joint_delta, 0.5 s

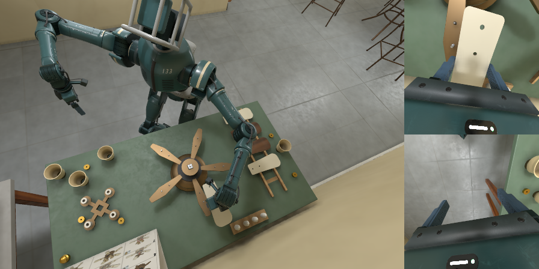R joints 132 66 -123 118 -73 88 -99, 381 -298 196, 0 0 -100, 56 83 0, 110. L joints 77 61 -65 65 79 -100 49, 506 504 132, -1 0 -100, -74 68 0, 70. Torso joints 325. Base. Camera 652 392 1024, -43 -8 -90, -40 91 11

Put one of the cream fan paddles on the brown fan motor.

L511413494422468511500490
